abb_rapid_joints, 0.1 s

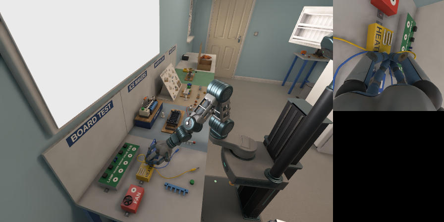R joints 17 -55 12 135 16 -11 72, 631 155 82, 70 20 -69, 62 -66 44, 9, tips 0 -13 160, 12 0 160, 0 15 160, -6 0 156. Torso joints 541. Base. Camera 482 713 824, 8 -82 -57, -99 -11 2
MoveAbsJ [17.5,-55.4,12.4,134.6,16.2,-10.8,71.9], vmax, fine, tool0;
g_MoveTo 9.4;
Set_thumb [0.0,-13.3,159.6];
Set_index [12.1,0.0,160.2];
Set_middle [0.0,15.0,159.6];
Set_ring [-6.2,0.0,155.6];
Set_torso [540.5];
Set_base [0.0,0.0,0.0];

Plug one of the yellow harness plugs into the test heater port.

MoveAbsJ [17.3,-55.2,13.8,134.7,16.2,-12.2,72.2], vmax, fine, tool0;
g_MoveTo 0.0;
Set_thumb [0.0,-9.1,157.8];
Set_index [1.0,0.0,154.6];
Set_middle [0.0,5.0,155.0];
Set_ring [-4.9,0.0,155.1];
Set_base [0.1,0.0,0.0];
